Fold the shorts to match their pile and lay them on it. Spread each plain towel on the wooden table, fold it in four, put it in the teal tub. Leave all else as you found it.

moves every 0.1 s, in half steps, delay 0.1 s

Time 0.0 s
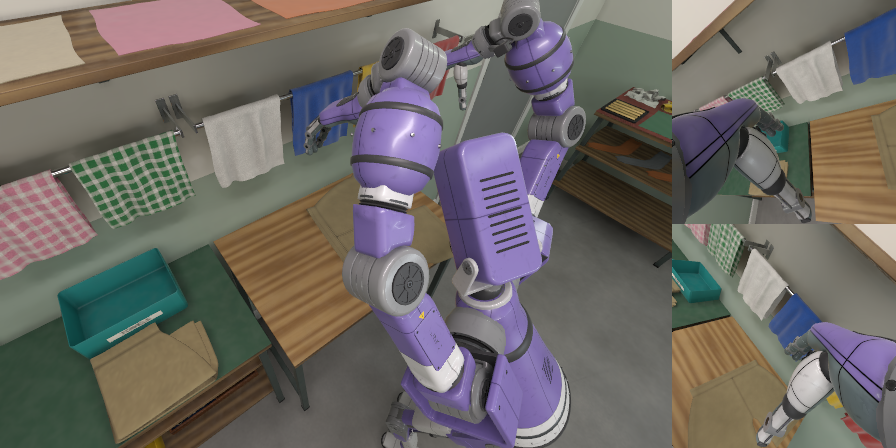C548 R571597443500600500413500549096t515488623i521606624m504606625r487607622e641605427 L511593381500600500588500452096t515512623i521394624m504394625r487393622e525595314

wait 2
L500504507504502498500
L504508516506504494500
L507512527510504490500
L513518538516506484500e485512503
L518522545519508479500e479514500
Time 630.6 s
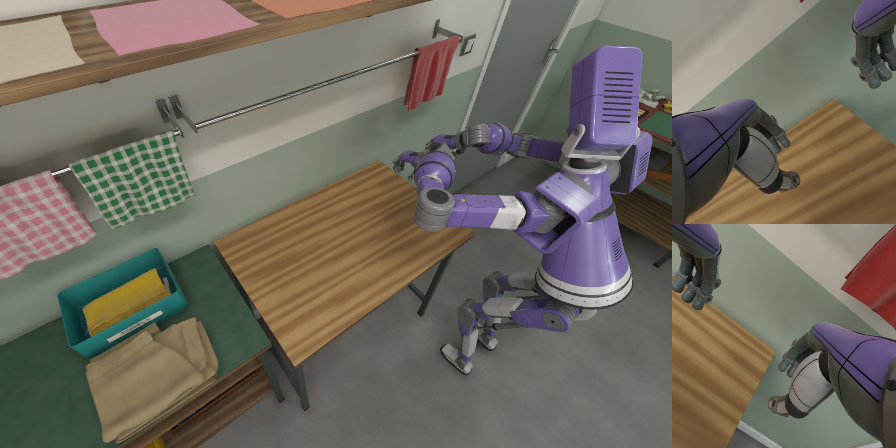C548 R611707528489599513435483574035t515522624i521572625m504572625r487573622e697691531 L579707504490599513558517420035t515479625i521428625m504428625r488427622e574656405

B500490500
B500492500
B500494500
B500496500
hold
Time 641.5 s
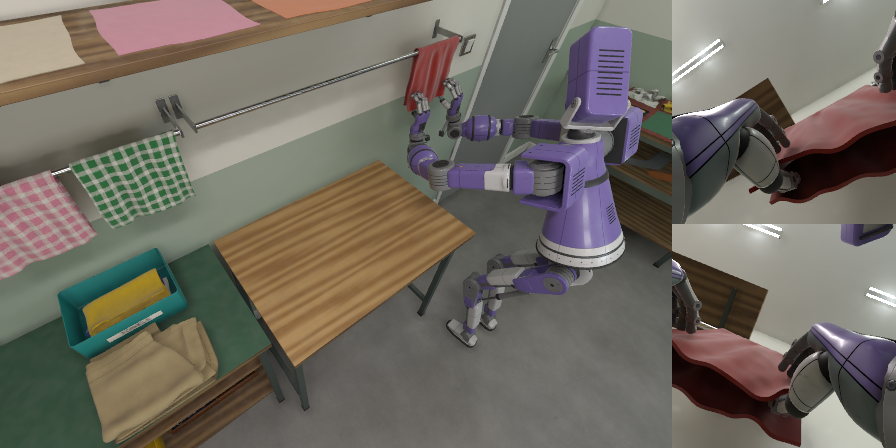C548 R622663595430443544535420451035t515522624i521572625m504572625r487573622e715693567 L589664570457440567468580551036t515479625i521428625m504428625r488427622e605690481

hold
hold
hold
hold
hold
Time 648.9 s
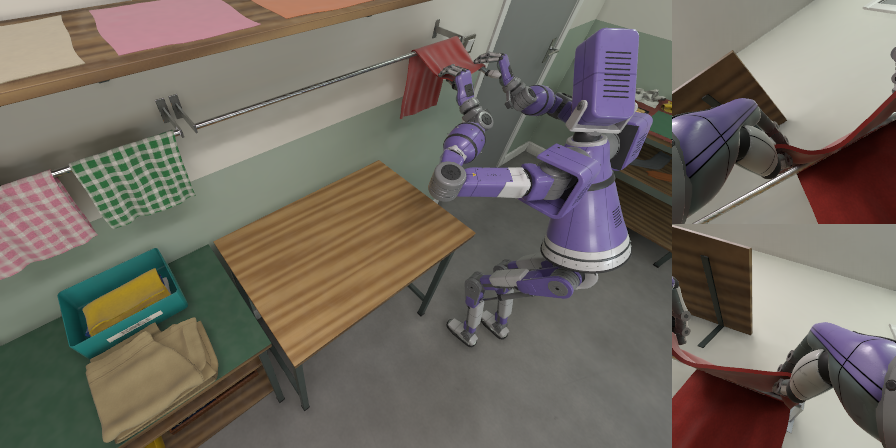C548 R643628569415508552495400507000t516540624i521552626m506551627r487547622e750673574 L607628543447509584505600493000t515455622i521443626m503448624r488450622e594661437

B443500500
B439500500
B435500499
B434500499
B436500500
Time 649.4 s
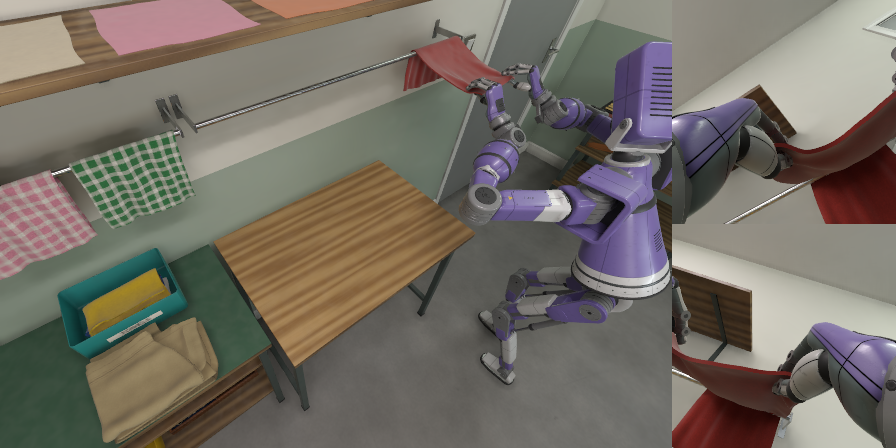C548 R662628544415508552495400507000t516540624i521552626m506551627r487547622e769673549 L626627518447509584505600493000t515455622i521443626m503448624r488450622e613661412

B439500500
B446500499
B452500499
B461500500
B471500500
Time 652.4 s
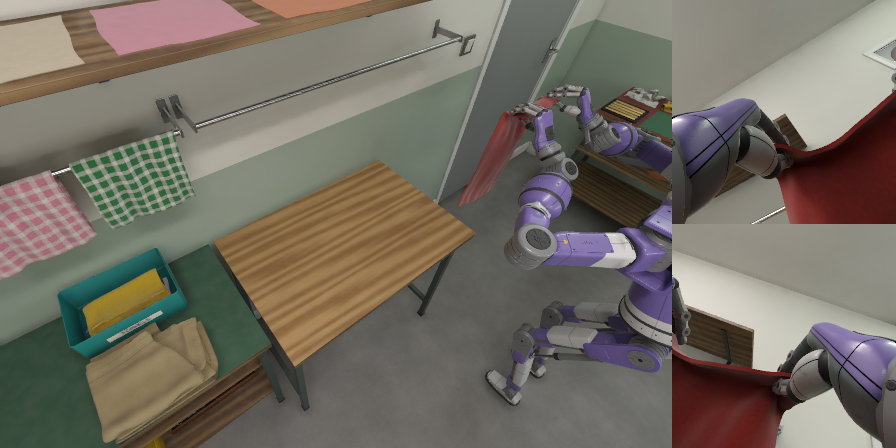C548 R684627507417507555495400507000t516540624i521552626m506551627r487547622e791673510 L648627483449509586504600492000t515455622i521443626m503448624r488450622e631661378

B498518492
B498519491
B497521490
B497522489
B497523489
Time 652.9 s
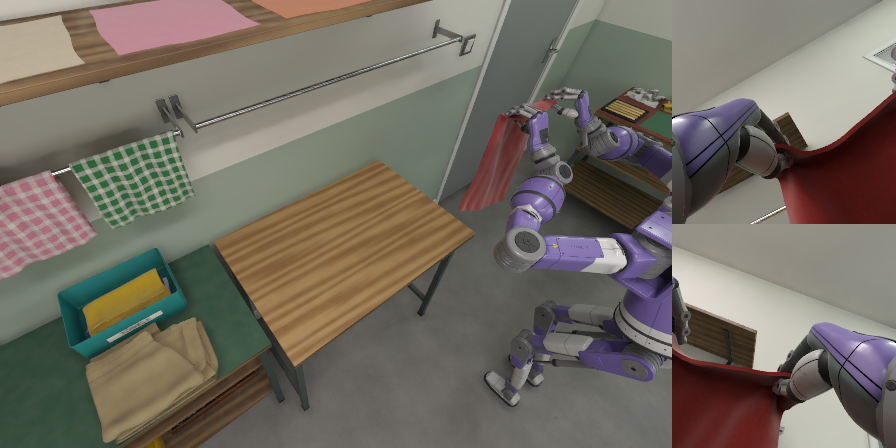C548 R680627503418507557496400507000t516540624i521552626m506551627r487547622e787673502 L643627479452509587504600492000t515455622i521443626m503448624r488450622e622661375

B497525488
B497526488
B497527487
B497528487
B497529486
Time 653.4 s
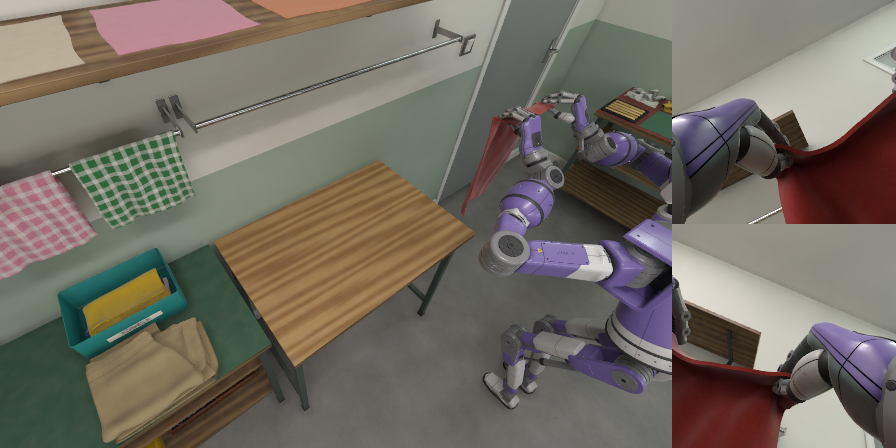C548 R675627497421507561496400507000t516540624i521552626m506551627r487547622e782673491 L637627475456509590504600492000t515455622i521443626m503448624r488450622e611661372

B496530486
B496531485
B496532485
B496533484
B496535483
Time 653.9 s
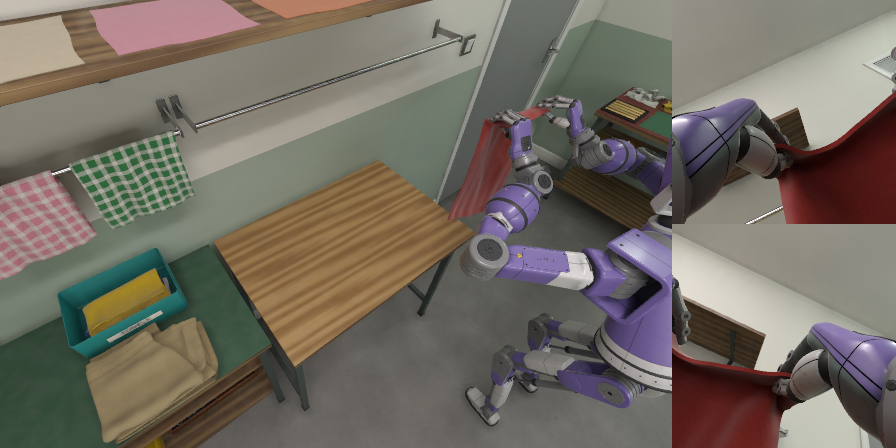C548 R668627490425507565496400507000t516540624i521552626m506551627r487547622e774673478 L629627471461509592503600492000t515455622i521443626m503448624r488450622e598661369

B496536483
B496536483
B496536483
B496537482
B495538482
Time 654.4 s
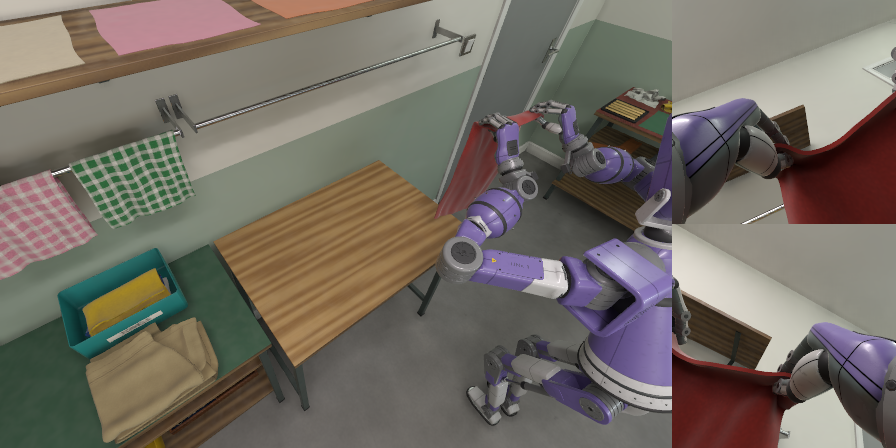C548 R660627483429507570497400507000t516540624i521552626m506551627r487547622e765673464 L619627466467509594503600492000t515455622i521443626m503448624r488450622e582661367

B495539481
B496539482
B496539482
B495539481
B495540480
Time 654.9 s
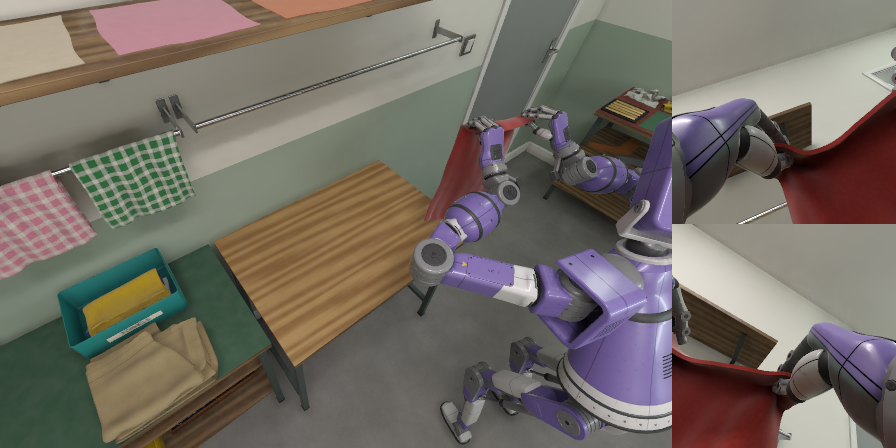C548 R650627476434507575497400508000t516540624i521552626m506551627r487547622e754673449 L609627462474509596502600492000t516455622i521443626m503448624r488450622e564661365

B495540481
B496540481
B496540481
B495540481
B495541481
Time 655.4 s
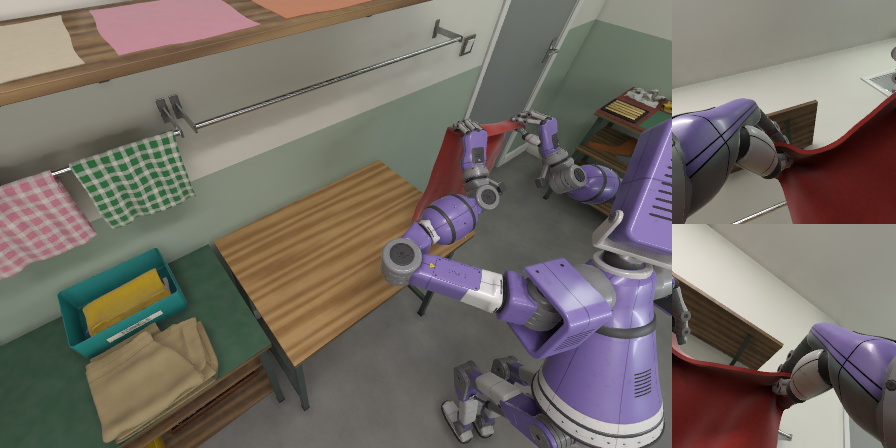C548 R640627469440507580498400508000t516540624i521552626m506551627r487547622e741673435 L597627458481509598502600491000t516455622i521443626m503448624r488450622e546661365

B495541480
B495542480
B496540481
B496541480
B495540481
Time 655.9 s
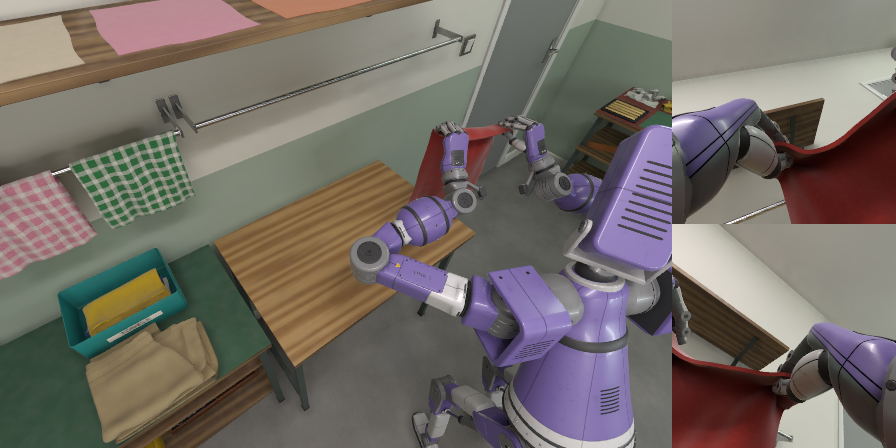C548 R629627462446507584499400508000t516540624i521552626m506551627r487547622e727673421 L586627455489509599501600491000t516455622i521443626m503448624r488450622e527661366

B495539482
B495539482
B496539481
B496538481
B496537482
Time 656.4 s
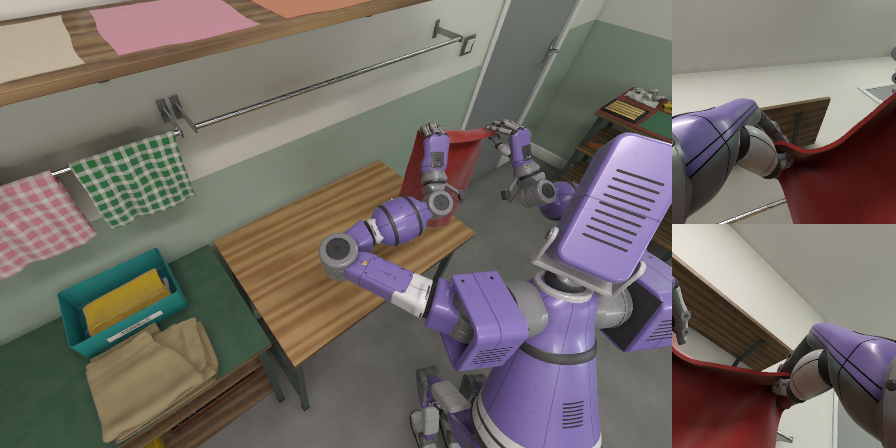C548 R618627457453507588499400508000t516540624i521552626m506551627r487547622e713673409 L574627453496509600500600491000t516455622i521443626m503448624r488450622e509661369

B495537483
B495537482
B496537482
B496535484
B496535484
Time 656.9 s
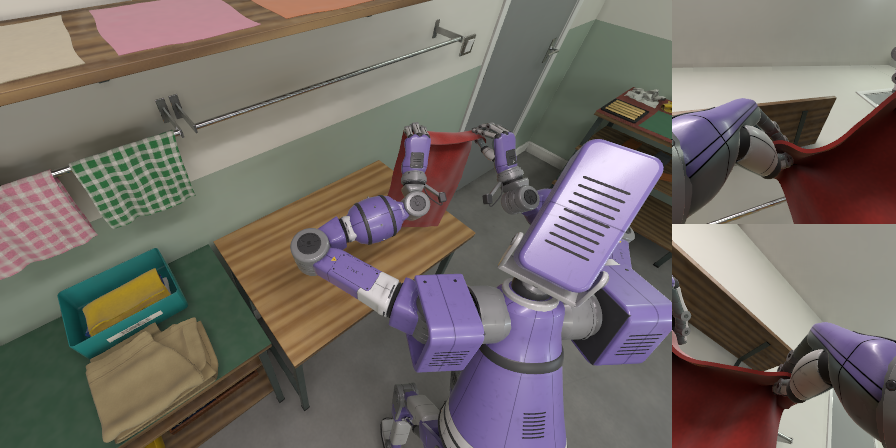C548 R606627453459507591500400508000t516540624i521552626m506551627r487547622e698673398 L563627451503509600500600491000t516455622i521443626m503448624r488450622e492661372

B496533484
B496533484
B496532485
B497531485
B497529486
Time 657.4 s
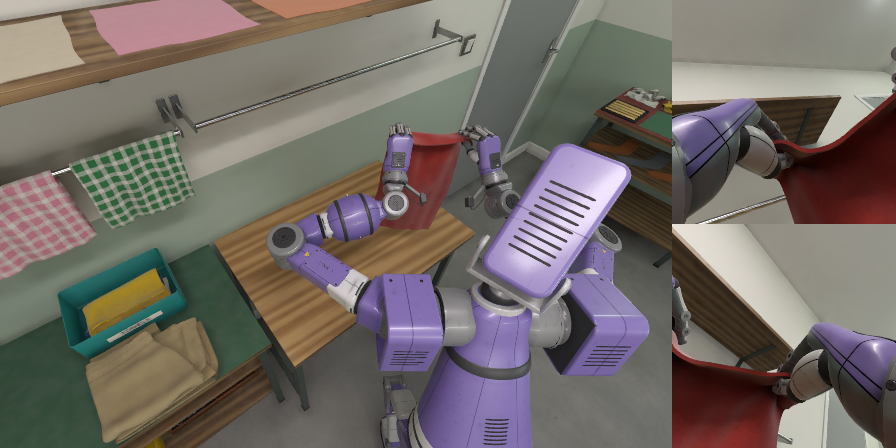C548 R597627450464507593500400508000t516540624i521552626m506551627r487547622e685673390 L553627451509509599499600491000t516455622i521443626m503448624r488450622e478661376

B496528486
B496528487
B497527487
B497525488
B497524489
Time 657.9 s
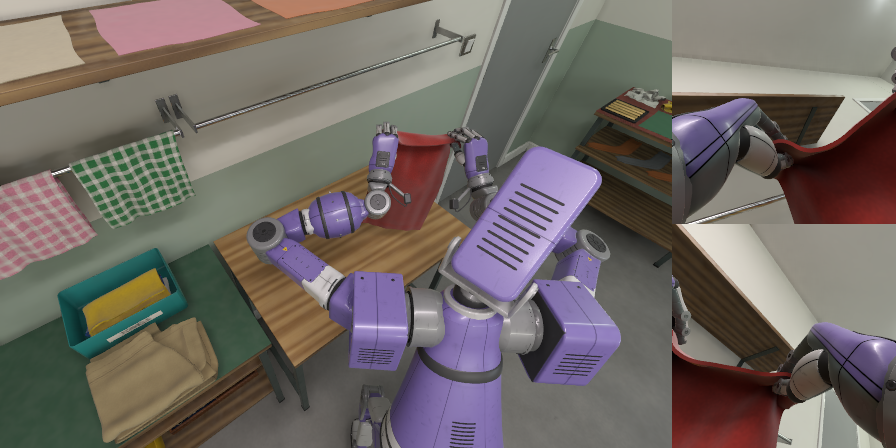C548 R588627448469507595501400508000t516540624i521552626m506551627r487547622e673673383 L544627451514509599499600491000t516455622i521443626m503448624r488450622e466661380

B497523490
B498521490
B498519490
B498518491
B498517492
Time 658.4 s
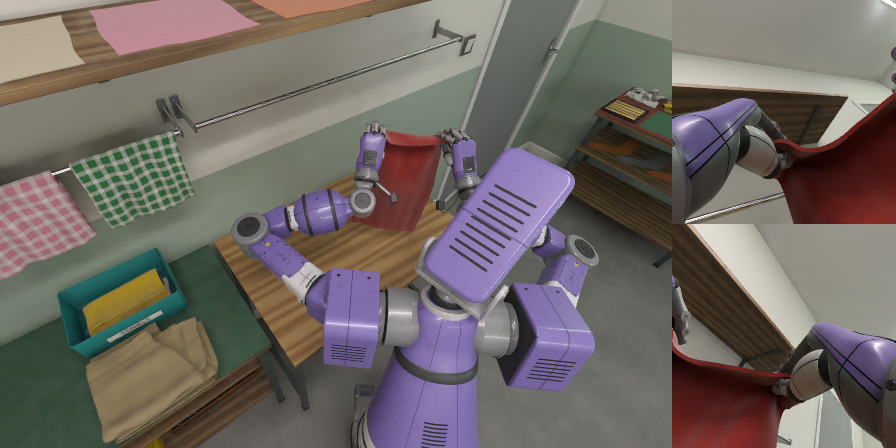C548 R581627447473507596501400508000t516540624i521552626m506551627r487547622e664673379 L538627452518509598498600491000t516455622i521443626m503448624r488450622e456661384

B498516493
B498514493
B498513494
B498511495
B499510495
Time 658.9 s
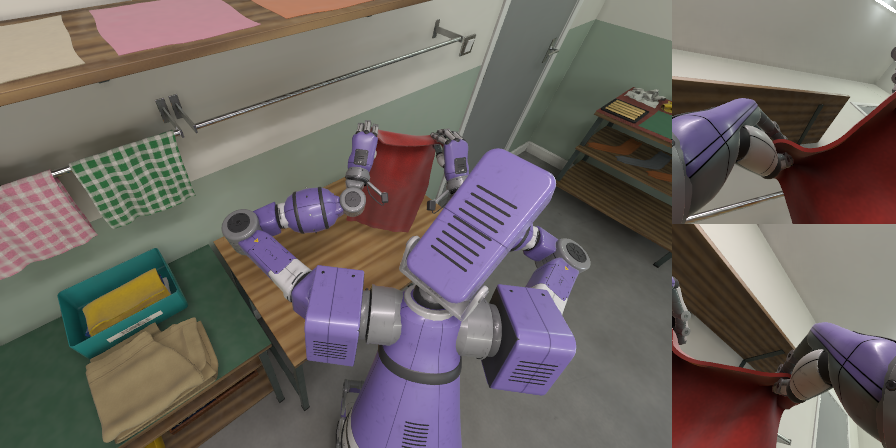C548 R577627446476507597501400508000t516540624i521552626m506551627r487547622e657673376 L533627452521509597498600492000t516455622i521443626m503448624r488450622e450661387

B499508496
B499507497
B499505498
B500503498
B500502499
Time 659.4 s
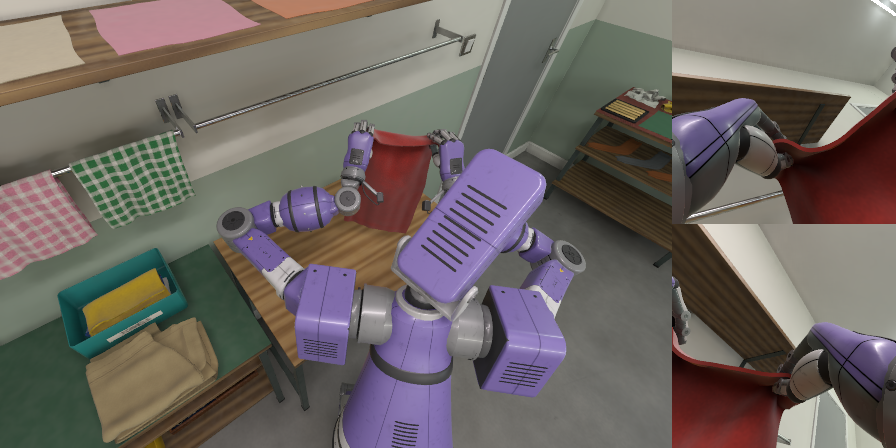C548 R574627446477507597501400508000t516540624i521552626m506551627r487547622e653673374 L531627453522509597498600492000t516455622i521443626m503448624r488450622e446661388

hold
hold
hold
hold
hold
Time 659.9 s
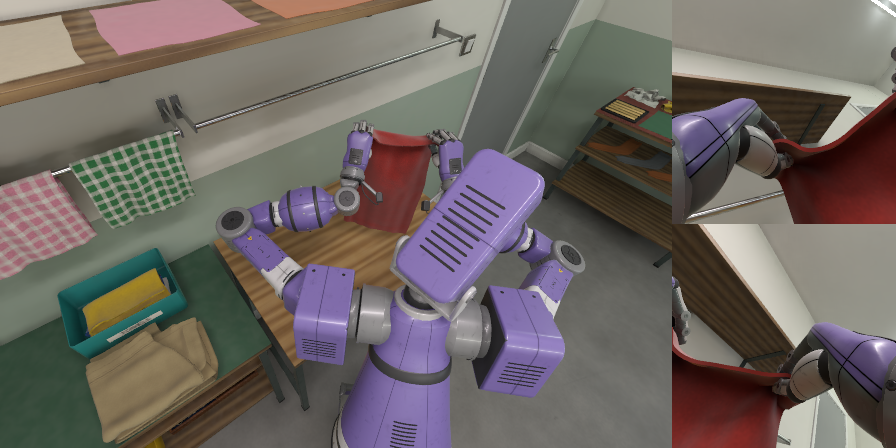C548 R574627446477507597501400508000t516540624i521552626m506551627r487547622e653673374 L531627453522509597498600492000t516455622i521443626m503448624r488450622e446661388

hold
hold
hold
hold
hold
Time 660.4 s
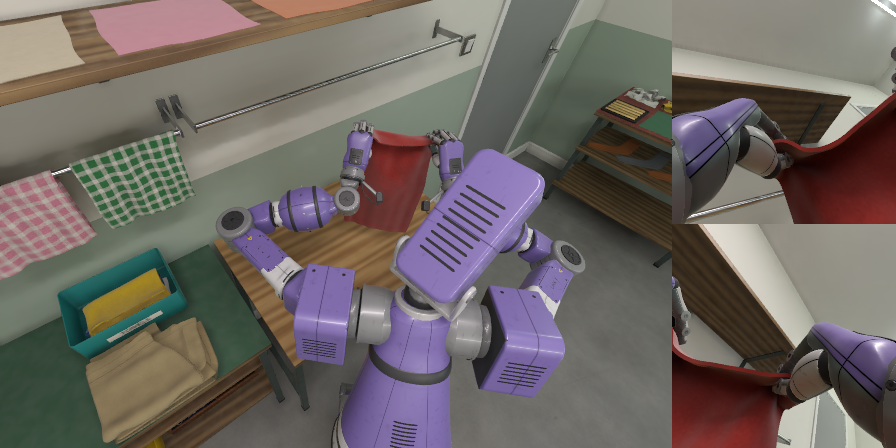C548 R574627446477507597501400508000t516540624i521552626m506551627r487547622e653673374 L531627453522509597498600492000t516455622i521443626m503448624r488450622e446661388

hold
hold
hold
hold
hold
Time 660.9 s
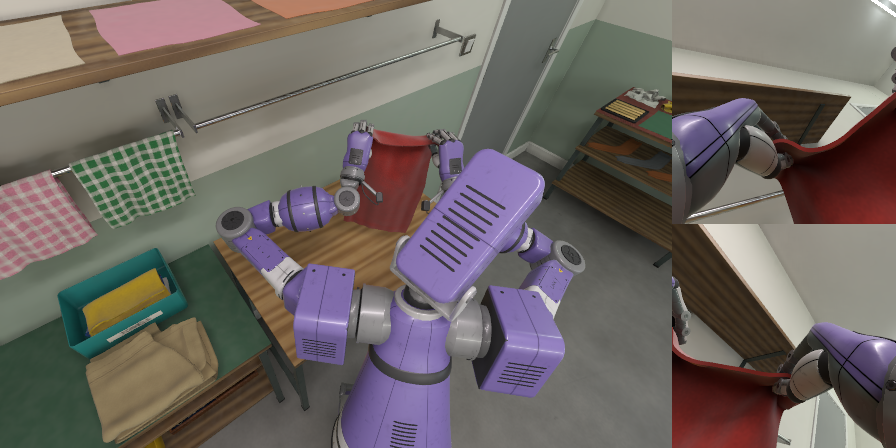C548 R574627446477507597501400508000t516540624i521552626m506551627r487547622e653673374 L531627453522509597498600492000t516455622i521443626m503448624r488450622e446661388

hold
R503502502496502502500 L503502506496502502500
R504506505492504502500 L507504516493506505500
R507508508488506505500 L513506526489510507500
R510510510483508506500 L515510534486514508500
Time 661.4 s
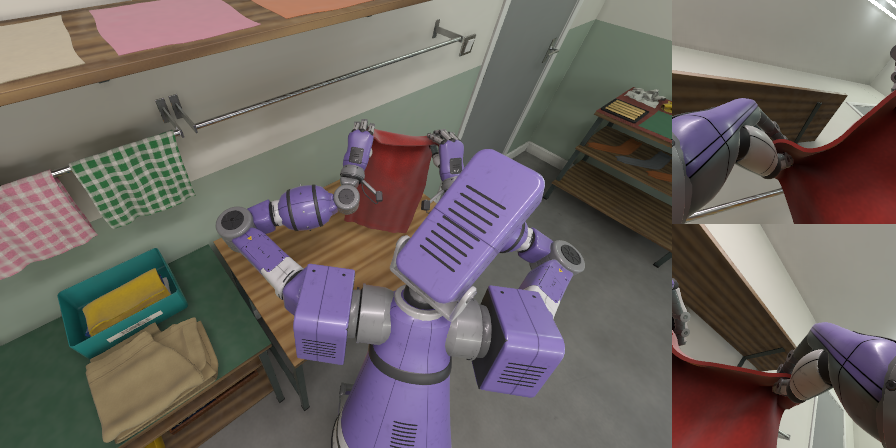C548 R575628446478510597502401511000t516540624i521552626m506551627r487547622e653672374 L532628454524512596496599489000t516455622i521443626m503448624r488450622e446660388

R512510511480508507500 L518512541482516511500
R514512512480510507500 L521512544481516512500
R514512512479510509500 L523512544481518512500
R514512512477510508500e491482511 L523514544479518513500e509472508
R513512514477510508500e491480511 L523512544479518513500e513466510
